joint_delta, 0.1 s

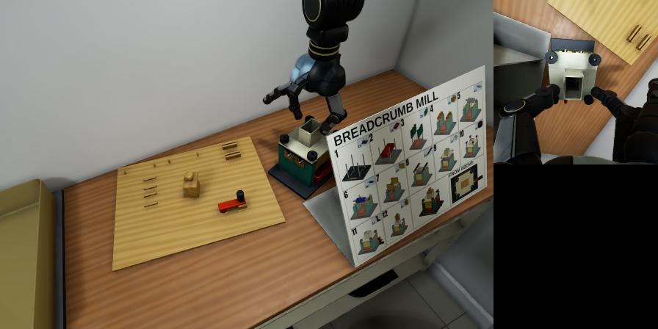R joints 9 33 4 114 -1 31 -22, 663 -56 186, 5 2 -100, 96 29 5, 58, tips 0 -42 175, 30 124 157, 0 39 178, -30 122 160. Torso joints 628. Base. Camera 220 311 653, 62 -25 -74, -45 -89 -8

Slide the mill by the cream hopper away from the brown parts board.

R495512496504498481507501t500500500i500500500m500500500r500504496 B500500500
